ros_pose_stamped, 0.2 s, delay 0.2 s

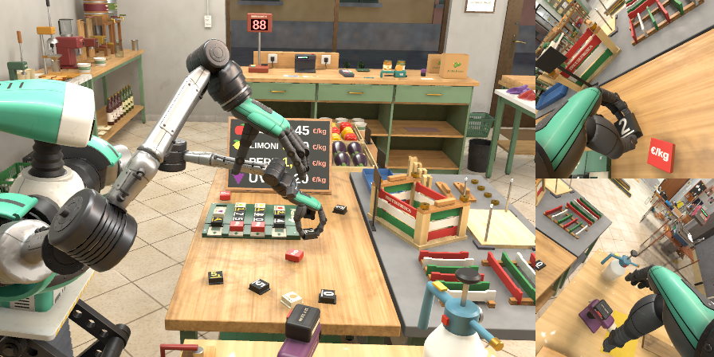R 516 -154 461, 0 0 -100, 100 0 0, 96, tips 15 -12 123, 21 106 124, 4 106 125, -13 107 122, -28 104 102. L 636 375 81, 1 0 -100, -96 -28 -1, 32, tips 15 -24 124, 23 -71 125, 6 -71 125, -10 -40 59, -21 -40 53. Base. Camera 524 -1048 775, -1 94 -35, 100 2 2
right_pose: {position: {x: 0.5164, y: -0.1540, z: 0.4612}, orientation: {x: -0.707, y: -0.707, z: 0.001, w: 0.002}}
right_gripper: {position: 0.0960}
right_thumb: {thumb_x: 0.0149, thumb_y: -0.0120, thumb_z: 0.1231}
right_index: {index_x: 0.0211, index_y: 0.1056, index_z: 0.1242}
right_middle: {middle_x: 0.0039, middle_y: 0.1063, middle_z: 0.1253}
right_ring: {ring_x: -0.0125, ring_y: 0.1067, ring_z: 0.1216}
right_little: {little_x: -0.0282, little_y: 0.1044, little_z: 0.1022}
left_pose: {position: {x: 0.6361, y: 0.3752, z: 0.0806}, orientation: {x: -0.799, y: 0.602, z: -0.004, w: 0.006}}
left_gripper: {position: 0.0318}
left_thumb: {thumb_x: 0.0154, thumb_y: -0.0245, thumb_z: 0.1239}
left_index: {index_x: 0.0232, index_y: -0.0713, index_z: 0.1248}
left_middle: {middle_x: 0.0062, middle_y: -0.0712, middle_z: 0.1247}
left_ring: {ring_x: -0.0099, ring_y: -0.0397, ring_z: 0.0588}
left_little: {little_x: -0.0210, little_y: -0.0398, little_z: 0.0532}
base: {forward: 0.0000, left: 0.0000, turn_left: 0.000}

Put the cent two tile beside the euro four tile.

right_pose: {position: {x: 0.5156, y: -0.1534, z: 0.4616}, orientation: {x: -0.707, y: -0.707, z: 0.001, w: 0.001}}
left_pose: {position: {x: 0.5295, y: 0.4176, z: 0.0869}, orientation: {x: -0.767, y: 0.642, z: -0.003, w: 0.002}}
left_gripper: {position: 0.0172}
left_thumb: {thumb_x: 0.0170, thumb_y: -0.0427, thumb_z: 0.1194}
left_index: {index_x: 0.0225, index_y: -0.0625, index_z: 0.1230}
left_middle: {middle_x: 0.0059, middle_y: -0.0622, middle_z: 0.1214}
left_ring: {ring_x: -0.0105, ring_y: -0.0415, ring_z: 0.0568}
left_little: {little_x: -0.0210, little_y: -0.0409, little_z: 0.0511}
base: {forward: 0.0001, left: -0.0002, turn_left: 0.000}
